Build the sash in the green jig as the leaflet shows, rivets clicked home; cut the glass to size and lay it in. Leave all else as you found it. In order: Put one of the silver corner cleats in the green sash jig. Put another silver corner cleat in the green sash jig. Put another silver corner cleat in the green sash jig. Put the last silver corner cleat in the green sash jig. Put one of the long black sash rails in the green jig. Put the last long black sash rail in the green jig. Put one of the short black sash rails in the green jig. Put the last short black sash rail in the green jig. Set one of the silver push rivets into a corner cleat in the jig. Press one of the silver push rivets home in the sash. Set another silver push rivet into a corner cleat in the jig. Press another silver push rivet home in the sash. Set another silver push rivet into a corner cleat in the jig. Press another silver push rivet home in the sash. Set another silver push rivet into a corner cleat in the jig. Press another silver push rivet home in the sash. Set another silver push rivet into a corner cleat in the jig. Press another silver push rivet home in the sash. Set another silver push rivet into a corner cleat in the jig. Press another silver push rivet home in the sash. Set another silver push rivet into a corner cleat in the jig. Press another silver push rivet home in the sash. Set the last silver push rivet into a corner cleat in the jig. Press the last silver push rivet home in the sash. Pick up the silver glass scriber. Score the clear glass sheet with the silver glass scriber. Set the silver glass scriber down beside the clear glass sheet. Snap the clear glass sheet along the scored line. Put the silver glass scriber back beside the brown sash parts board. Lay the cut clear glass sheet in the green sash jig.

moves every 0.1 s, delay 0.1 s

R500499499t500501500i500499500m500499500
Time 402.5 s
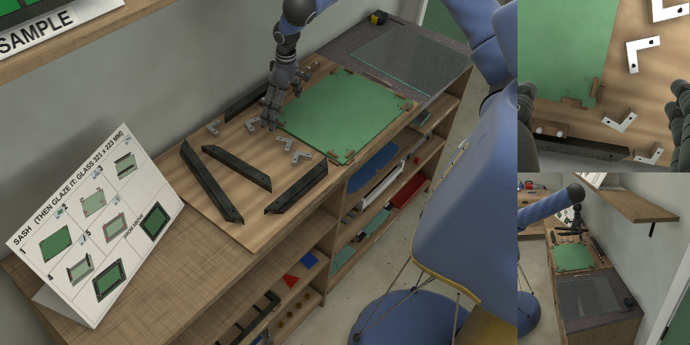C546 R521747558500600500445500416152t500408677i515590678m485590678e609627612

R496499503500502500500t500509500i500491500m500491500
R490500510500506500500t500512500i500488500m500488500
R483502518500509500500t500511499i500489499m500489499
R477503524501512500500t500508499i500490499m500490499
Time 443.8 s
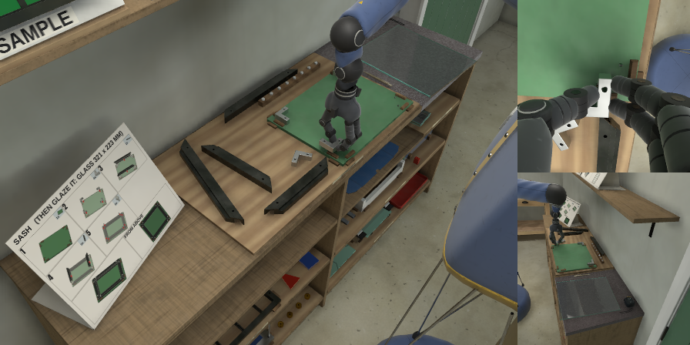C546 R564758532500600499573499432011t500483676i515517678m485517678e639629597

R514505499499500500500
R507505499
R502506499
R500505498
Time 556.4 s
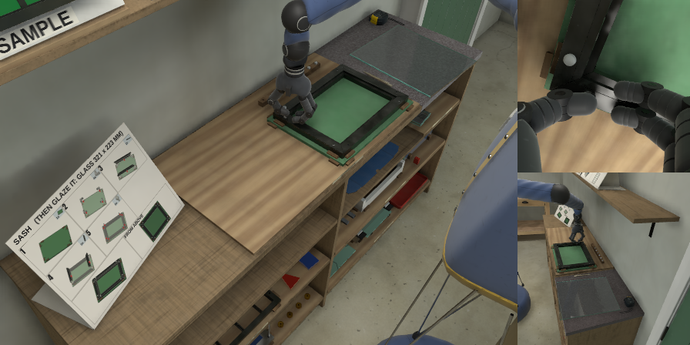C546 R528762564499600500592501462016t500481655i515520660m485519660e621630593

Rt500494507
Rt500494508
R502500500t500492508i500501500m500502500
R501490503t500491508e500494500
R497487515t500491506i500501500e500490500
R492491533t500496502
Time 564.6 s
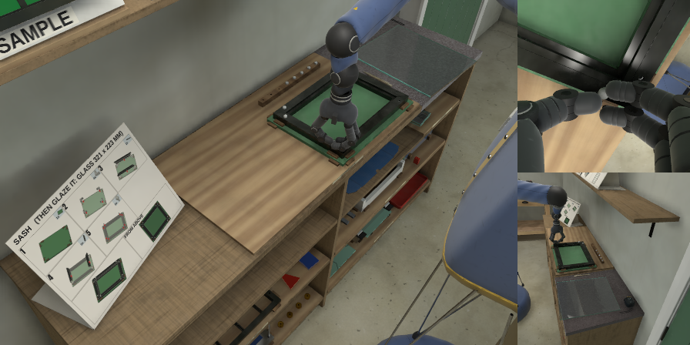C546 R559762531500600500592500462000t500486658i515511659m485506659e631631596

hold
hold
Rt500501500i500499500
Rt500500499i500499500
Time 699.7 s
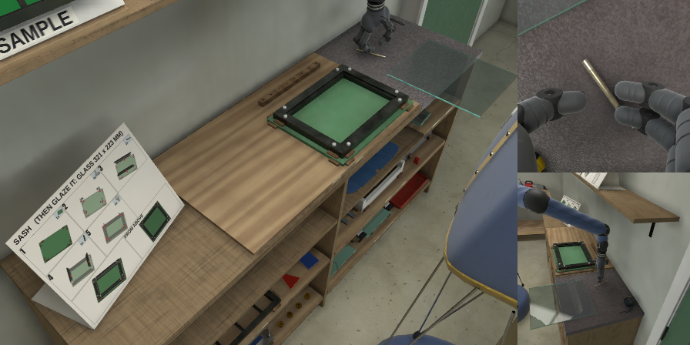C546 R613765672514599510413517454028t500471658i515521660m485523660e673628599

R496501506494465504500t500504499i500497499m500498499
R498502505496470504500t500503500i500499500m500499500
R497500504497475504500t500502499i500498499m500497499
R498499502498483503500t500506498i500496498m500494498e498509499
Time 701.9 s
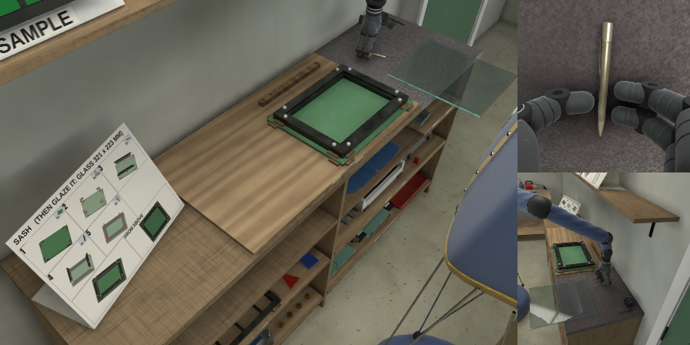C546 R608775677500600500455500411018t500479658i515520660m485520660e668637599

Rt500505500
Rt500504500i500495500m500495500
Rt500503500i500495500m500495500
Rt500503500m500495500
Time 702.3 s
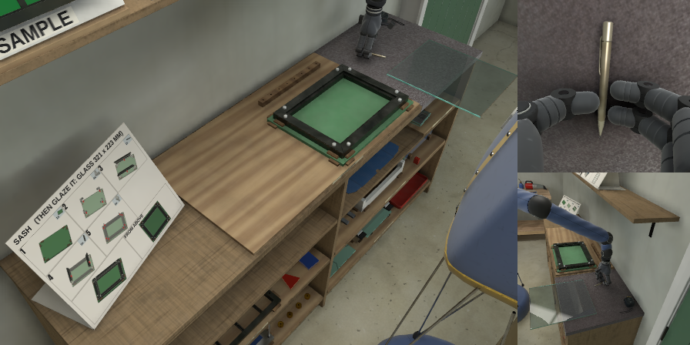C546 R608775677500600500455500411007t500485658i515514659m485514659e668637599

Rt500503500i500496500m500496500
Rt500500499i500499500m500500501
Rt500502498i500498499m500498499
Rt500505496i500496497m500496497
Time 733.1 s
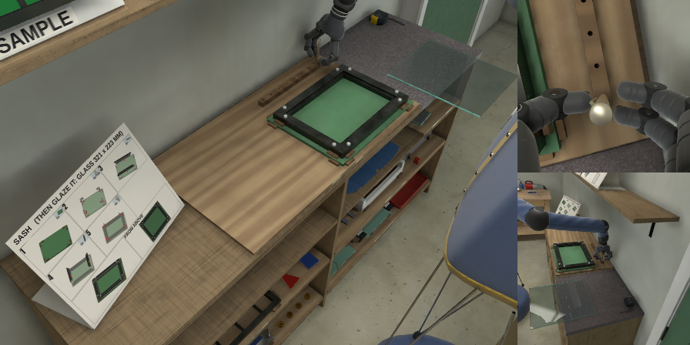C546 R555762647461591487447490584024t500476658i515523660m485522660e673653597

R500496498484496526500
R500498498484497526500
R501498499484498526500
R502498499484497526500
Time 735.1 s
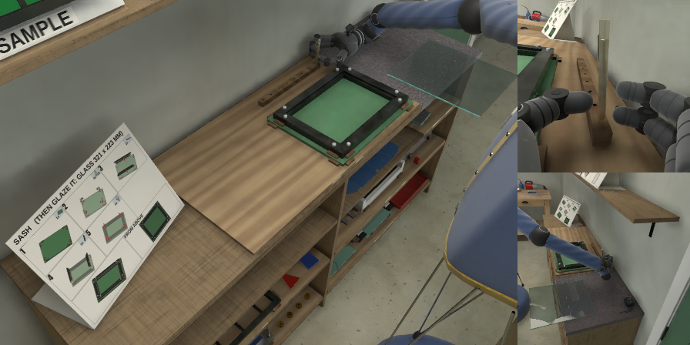C546 R554758647416507447446489584020t500478658i515521660m485520660e664684588

Rt500503500i500495500m500495500
Rt500503500i500495500m500495500
Rt500503500i500495500m500495500
Rt500504500i500495500m500495500
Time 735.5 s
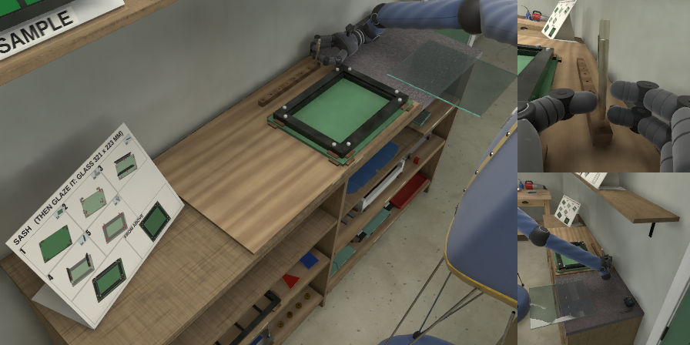C546 R554758647416507447446489584008t500483659i515514660m485513660e664684588

Rt500504500i500495500m500495500
Rt500504500i500495500m500501500
Rt500500499i500499499m500499499
Rt500501498i500499498m500497498
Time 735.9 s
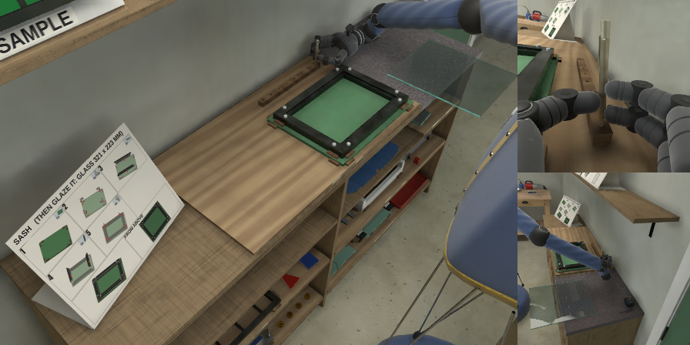C546 R554758647416507447446489584003t500485659i515510661m485512660e664684588

hold
R501497498t500503499i500498499
R502495498t500503499
R502490498i500497499m500497499
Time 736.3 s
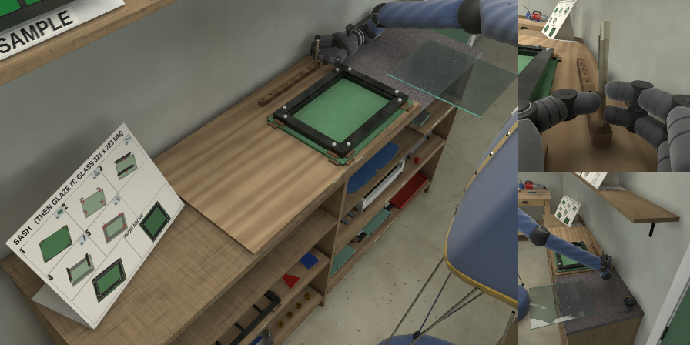C546 R554758647416507447446489584002t500486658i515510660m485511660e664684589

R501484498t500504498m500497499
R501479498i500496498m500496499
R500476496t500505497
R500477497i500495498m500496498
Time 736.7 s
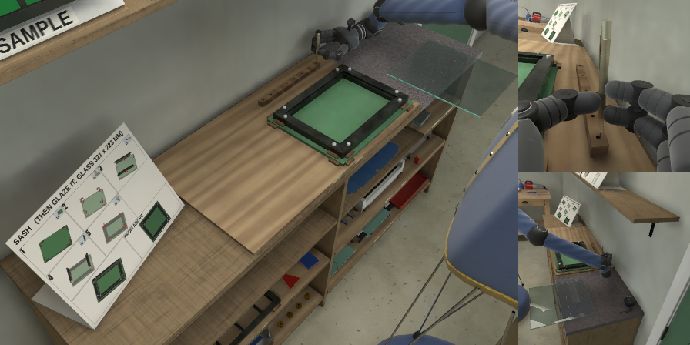C546 R555750647416507447446489584002t500486658i515510660m485510660e670680590

R500483497
R500490497
R500495498
hold
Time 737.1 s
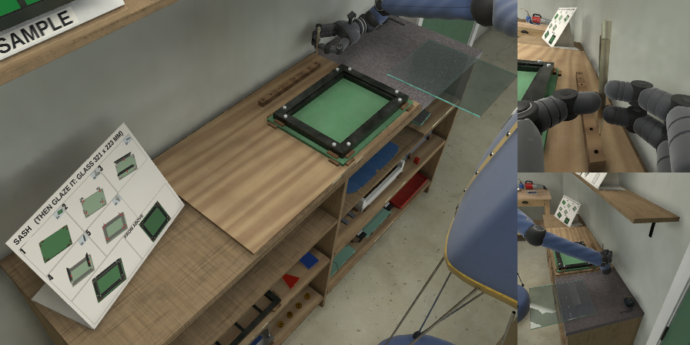C546 R554746646416507447446489584002t500486658i515510660m485510660e672679590

hold
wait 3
R500497496
hold
R501498497
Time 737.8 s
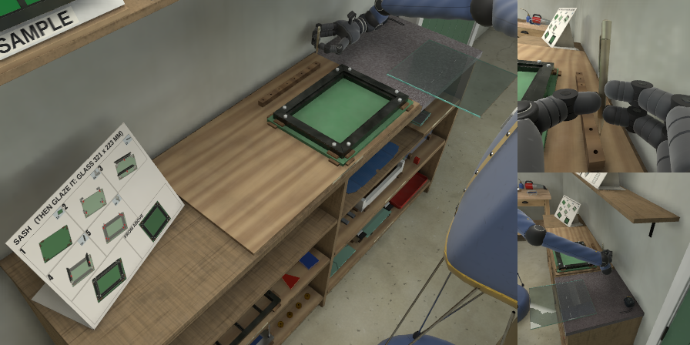C546 R554745646416507447446489584002t500486658i515510660m485510660e673678590

hold
hold
R511494499503500494500
R524491500507500486500
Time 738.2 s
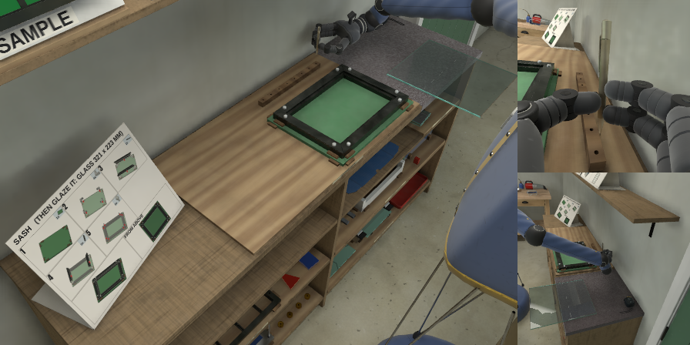C546 R556745646416511447446490584002t500486658i515510660m485510660e675676591

R538487502510501479500
R545486502513501474500
R548485502515501472500
R548487502516499473500
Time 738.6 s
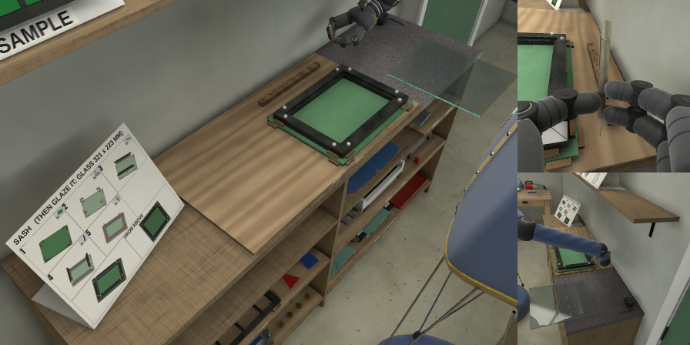C546 R574741648425548454445494583002t500486658i515510660m485510660e696655593

R547491503520494478500t500506497m500495497
R543495504524488483500
R536499505525480490500
R529503506525472496500
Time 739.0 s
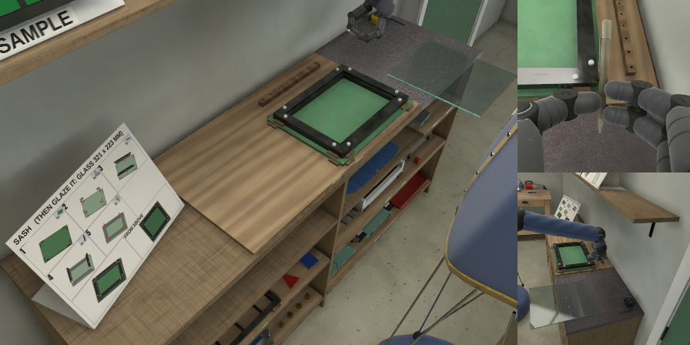C546 R593741651446577466431482570002t500486658i515510660m485510660e704642593

R523507506524467500500
R519508505522465502500
R518508505521464502500
R518507505520464502500
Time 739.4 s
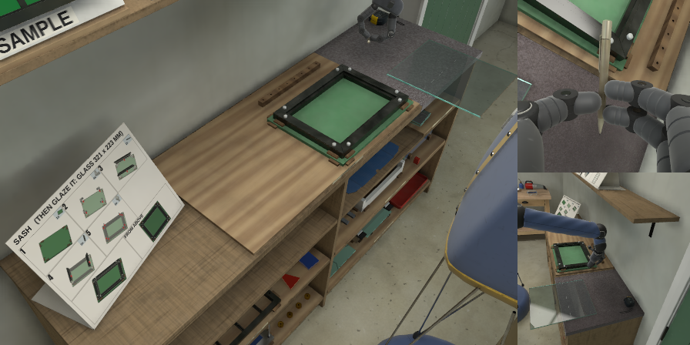C546 R602745654458586470410465526002t500486658i515510660m485510660e703640593

R519508504518463502500
R519508504517463502500
R518508505515463502500e487497503
R518508505514462501500e485497504
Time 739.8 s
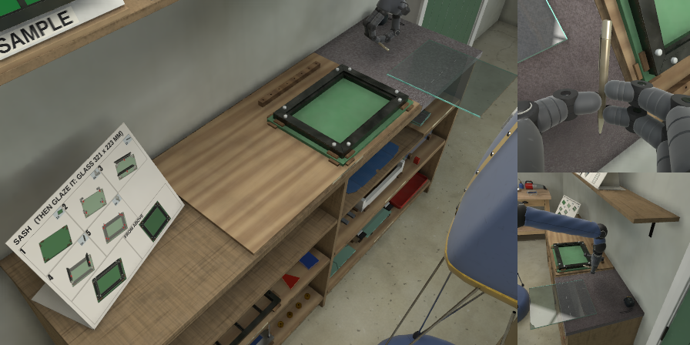C546 R612750657472593475417463457002t500486659i515510660m485510660e701638594

R518508505513462501500e486498504
R519508505513461500500
R519508505511461500500
R518508505510461499500
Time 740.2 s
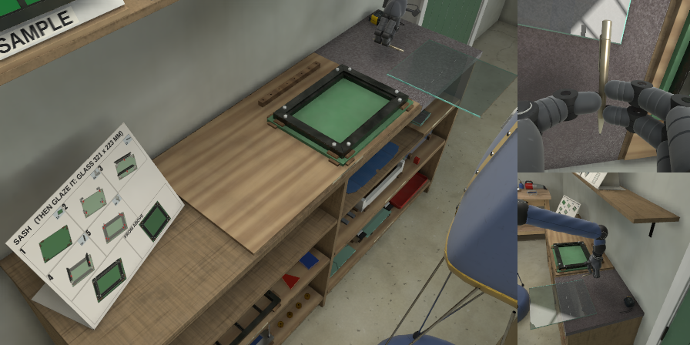C546 R620754660484596479458474413002t500486659i515510660m485510660e699636595

R518509505509460499500
R518509504507460498500
R519508505506460498500e485499504
R519508505505460497500e485498503
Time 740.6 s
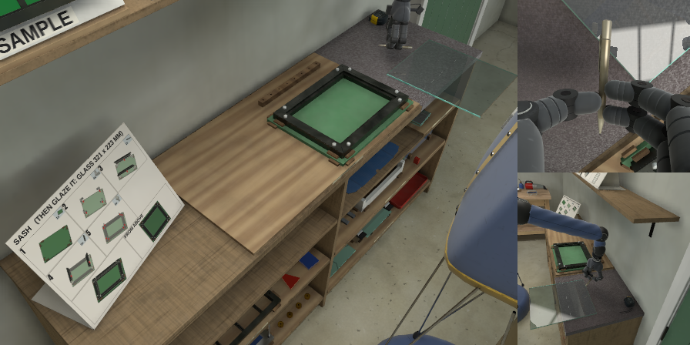C546 R629759663496599484517485403002t500486659i515510660m485510660e696635595

R518508505504460497500e485500503
R517509504503461497500e486501504
R515514503502468497500
R511519502501477497500
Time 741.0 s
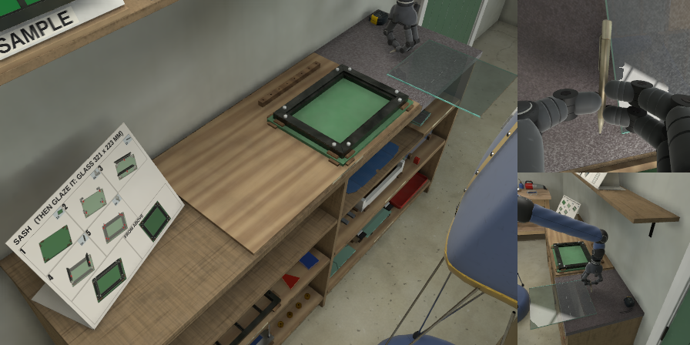C546 R637765665507599489566487426002t500486659i515510660m485510660e693635596

R506519501500488498500
R502517499500496499500
R500512498
R501507498
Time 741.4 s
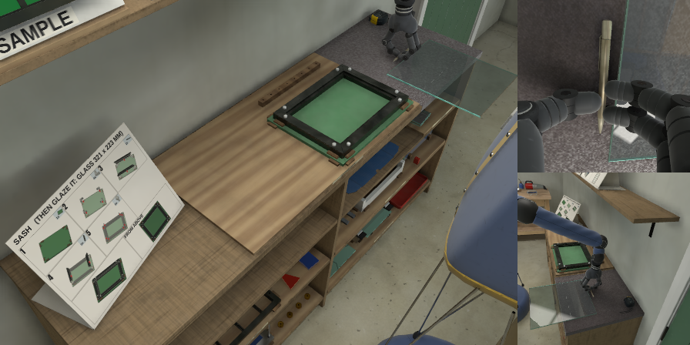C546 R638773666511599490574485434002t500486659i515510660m485510660e689638597

R501502498
R500499498
hold
hold
hold
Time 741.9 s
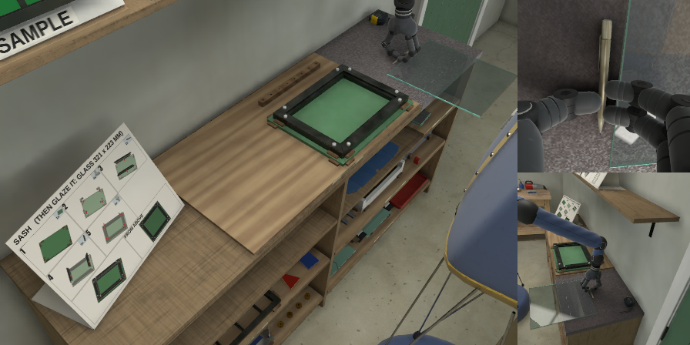C546 R638775666511599490573486434002t500486658i515510660m485510660e689638597

hold
hold
R500498499
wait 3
Rt500503498i500497498m500497498
Rt500501500i500499500m500499500
Rt500499500i500501500m500501500
Rt500497500i500503500m500503500
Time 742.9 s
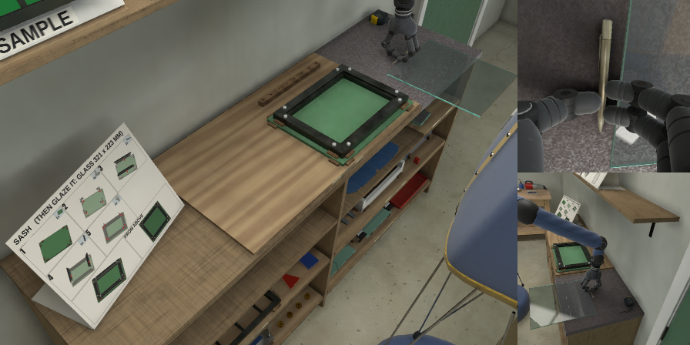C546 R638775666510599490573486434002t500486659i515510660m485510660e689638597

Rt500495500i500505500m500505500
Rt500493500i500509500m500509500
Ri500508500m500508500
hold
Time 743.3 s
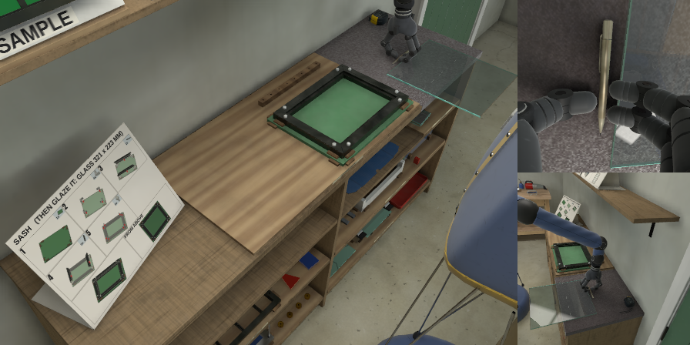C546 R638775666510599490573486434017t500479658i515518660m485518660e689638597

hold
hold
R501493498
R502481497
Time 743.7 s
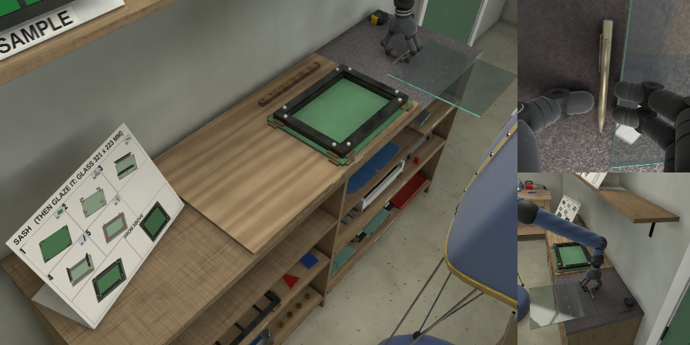C546 R638774666510599490573486434020t500478658i515520660m485520660e689638597

R510475492501500501500
R526481482503500503500
R538488474504500504500
R543493469504500505500
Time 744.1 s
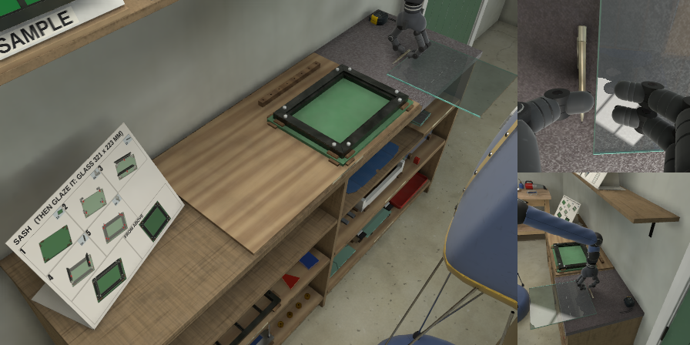C546 R648766660507600495574491433020t500478659i515520660m485520660e710634592

R543496468504500506500
R544497468504500506500
R545496468503500505500
R546496467503500505500e558500462
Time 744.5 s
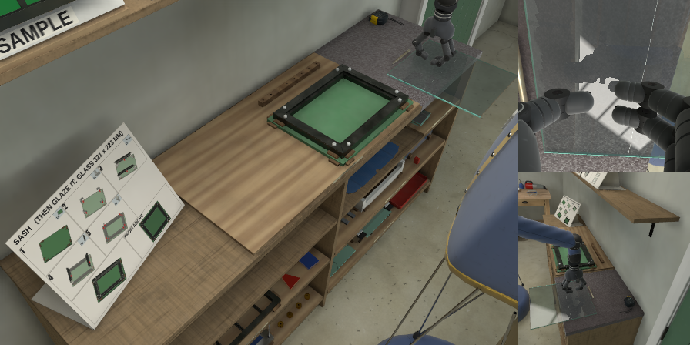C546 R667765646499600502574501433020t500478659i515520660m485521660e739634577

R546497467504500506500e560502456
R546497467504501506500e557503453
R546497467504500506500e553501451
R546498467504500505500e549501449
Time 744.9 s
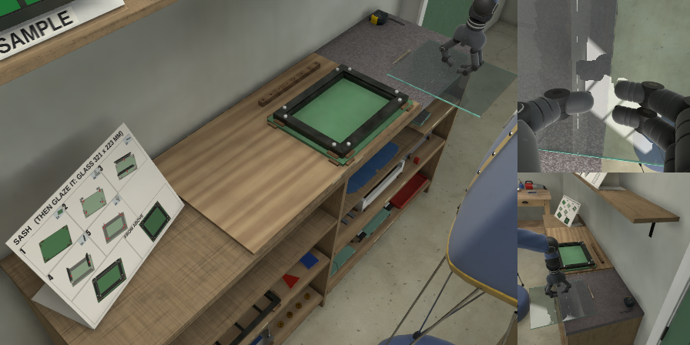C546 R684764634492599508574511433020t500478659i515520660m485521660e760634562

R545499466503500505500e544500449
R543502466502500504500e536498454
R541505467501500502500e531499456
R534506472501500501500e522500466
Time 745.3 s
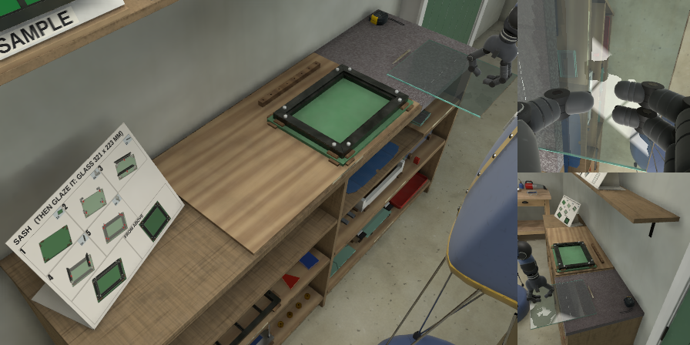C546 R706766617486598513573519434020t500478659i515520660m485521660e783634533

R525507477e514498477
R517505483e508501486
R509501490
hold
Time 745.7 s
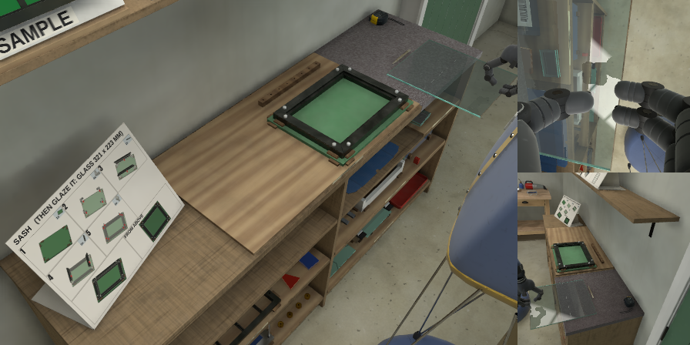C546 R714768610486598513573519434020t500478659i515520660m485521660e788633525

hold
hold
hold
hold
R499500500
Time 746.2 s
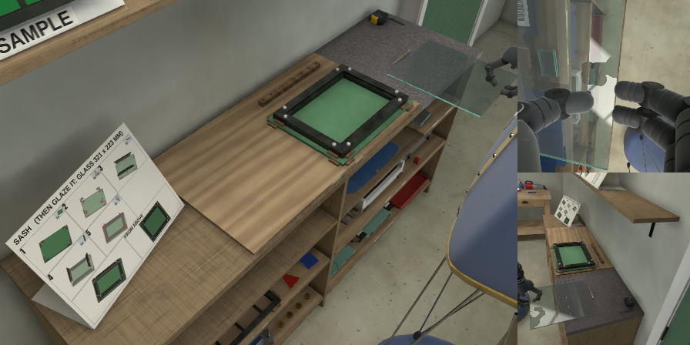C546 R714768610486598513573519434020t500478659i515520660m485521660e788633524

hold
hold
hold
R499502499t500495500i500505500m500505500
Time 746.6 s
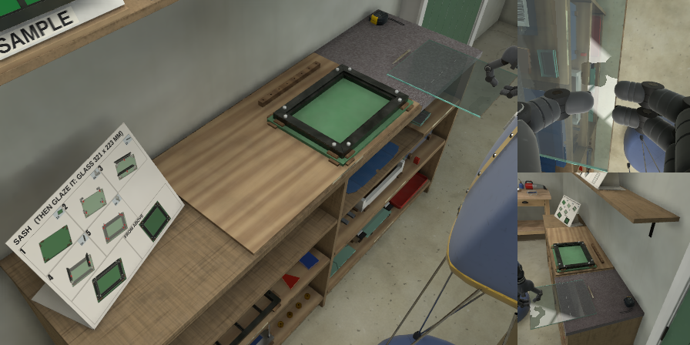C546 R714769610486598513573519434020t500478659i515520660m485521660e788633525

R499506499t500491501i500509500m500509500
R499507499t500492500
R499507500
R499508500
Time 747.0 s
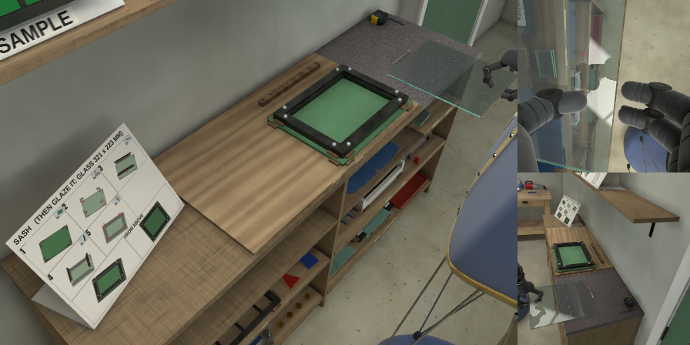C546 R714772610486598513573519434037t500469659i515529660m485529660e787633526

R499508499
R499507499e496507506
R499506500e496507506
R497505501e496507506
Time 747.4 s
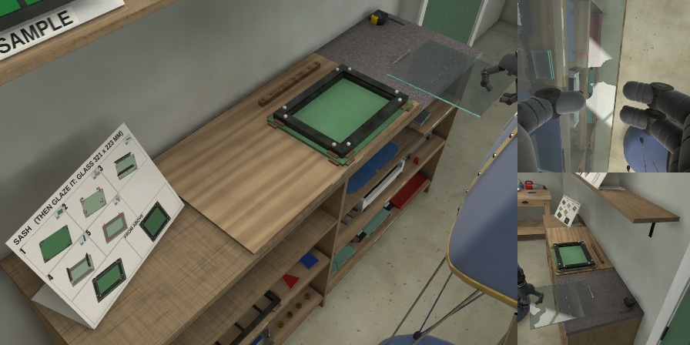C546 R714776610486598513573519434038t500469658i515529661m485529660e786635528

R495504503e494503510
R493502505e492503513
R491500506e493504511
R487498509e491504514
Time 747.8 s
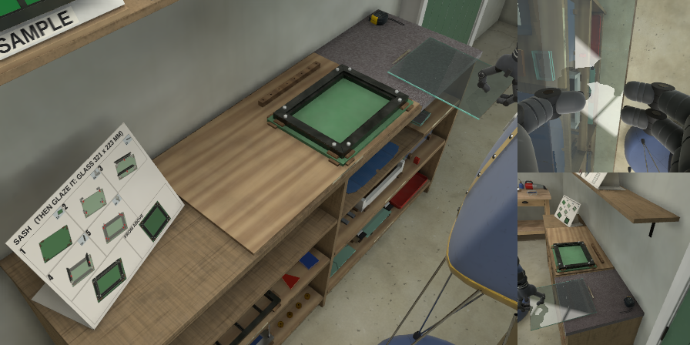C546 R712778612486598513573519434040t500469658i515531661m485531661e785636530

R484498512i500497499m500497499
R484497513i500496499m500496499
R484495513i500496499m500496499
R484494513i500498499m500498499
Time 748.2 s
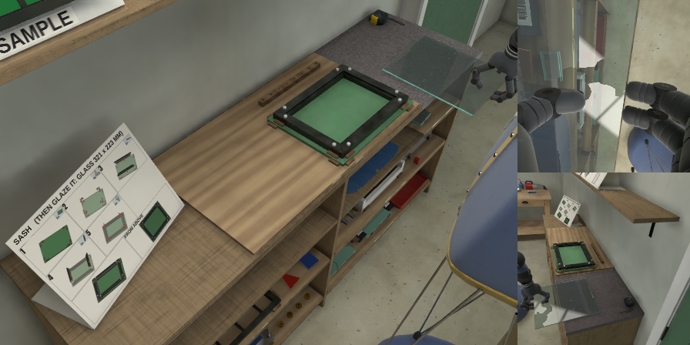C546 R706777617486598513573519434040t500469658i515532661m485531660e781636536

R484493512t500502500i500497499m500498499e490504514
R484493513t500503499m500497499
R483494514t500503499i500497499
R480495516
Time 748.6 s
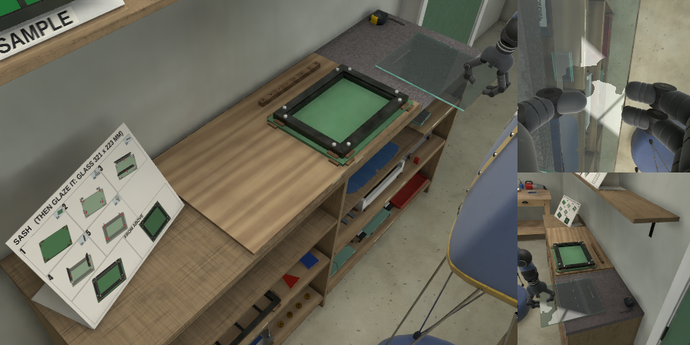C546 R701775622486598513573519434038t500471658i515532661m485531660e778637540

R479496517t500502500i500496499e483503521
R479496517t500497501i500497500m500498500e483505520
R479496517t500497501
R479497516i500497499m500497500
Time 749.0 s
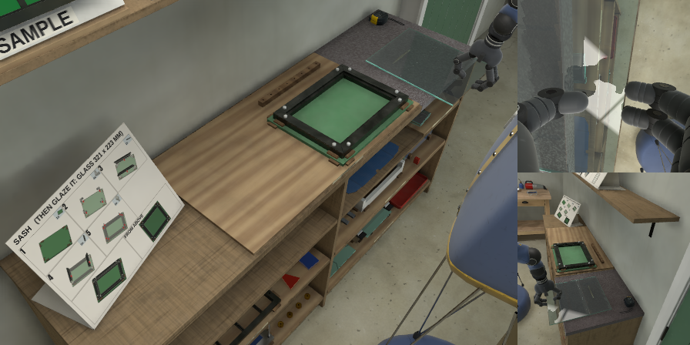C546 R692774630486598512573519434039t500470658i515532661m485531661e770637550

R480497516m500497499
R480497516i500496498m500496499
R479497516e480502520
R480497517i500496498e480503519
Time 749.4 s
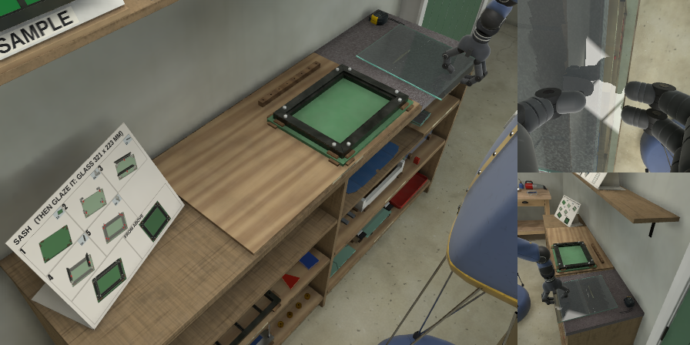C546 R685774636486598512573519434039t500469659i515531660m485531661e765637556

R480497516i500496499
R484498513i500496499
R488498509i500496499m500497499
R494497504
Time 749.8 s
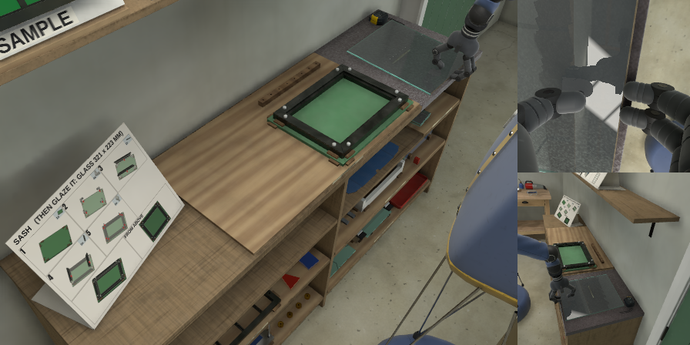C546 R677774643486598512573519434038t500469659i515529660m485529660e758637563

hold
hold
R498487501500500500500m500499499
R493477505499500499500i500498500
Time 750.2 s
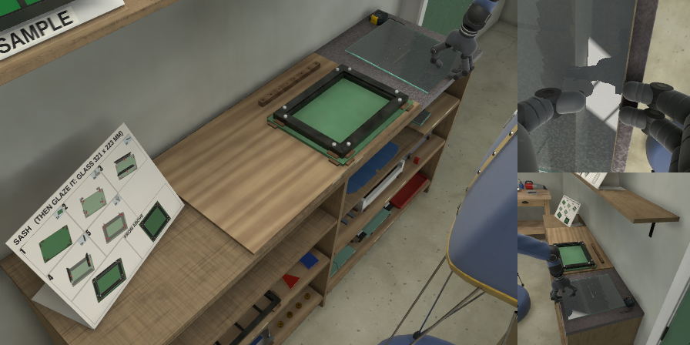C546 R676773644486598513573519434036t500469659i515528660m485528660e756637565

R480478517496501496500i500501501m500501500
R467484530494501494500i500503501m500502501
R460488535494501493500
R461490535494501492500
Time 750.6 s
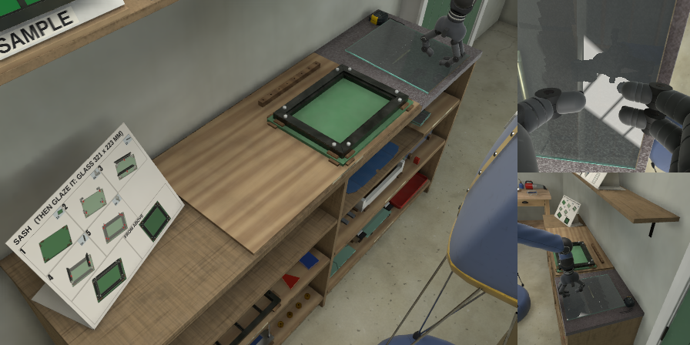C546 R664765655492600505573509432037t500469659i515529660m485529660e738634578

R462491534495501493500
R461493534497501495500
R465497530
R469500525e446499518
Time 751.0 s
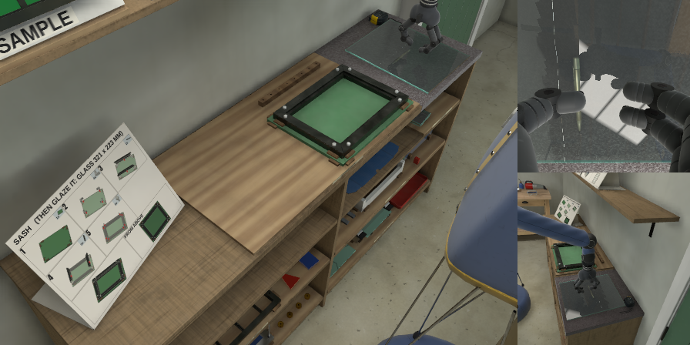C546 R648763671499600499572500431038t500469659i515529660m485529660e710632591

R479501517e460500511
R487499511
R496500503
R499499500
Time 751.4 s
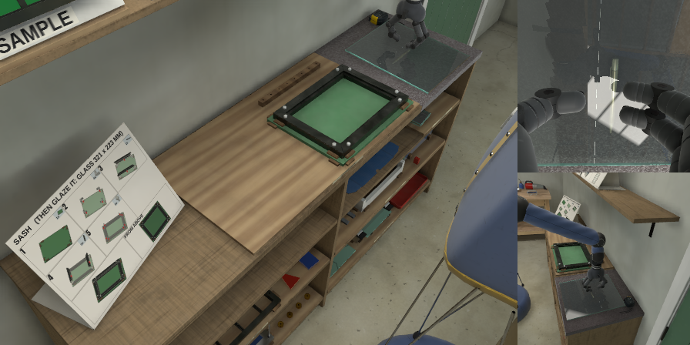C546 R642764677500600499572500431038t500469659i515529660m485529660e700632595

hold
hold
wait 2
R501497498
R502497497
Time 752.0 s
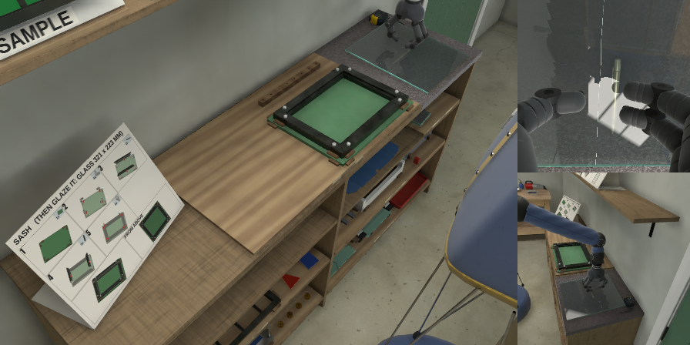C546 R641764677500600500572500431038t500469659i515529660m485529660e699632595

hold
hold
hold
Rt500499501i500502501m500502501
Rt500484508i500515508m500515508
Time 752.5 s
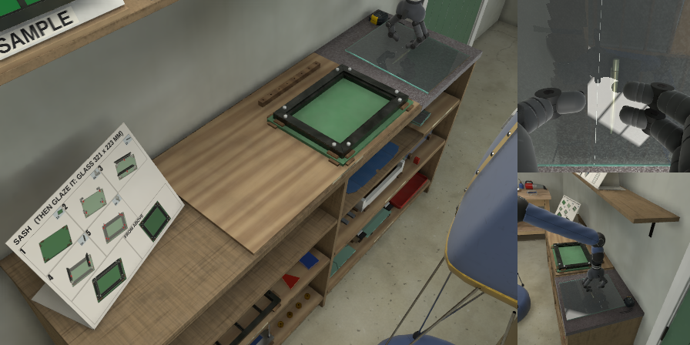C546 R642764677500600500572500431038t500469659i515529660m485529660e700632595

Rt500453513i500547514m500547514
Rt500433504i500569505m500569505
Rt500435491i500570491m500570491
Rt500459487m500545486
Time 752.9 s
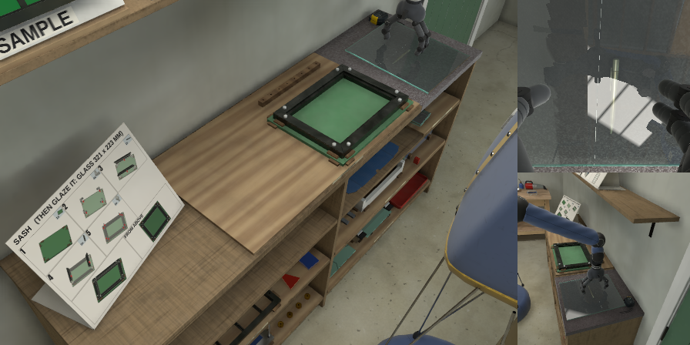C546 R642764677500600500572500431150t500413670i515586673m485586673e700632595

Ri500521489m500522489
Rt500491494
Ri500503498
R501501498t500497498
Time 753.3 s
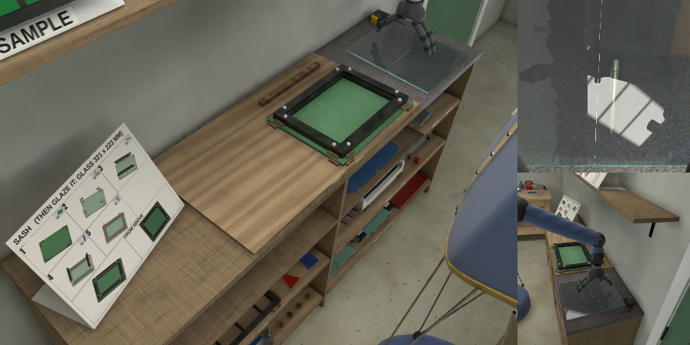C546 R642764677500600500572500431152t500383657i515617661m485618660e700632595

R502510497
R502517497
R501518497500499500500
R501516497
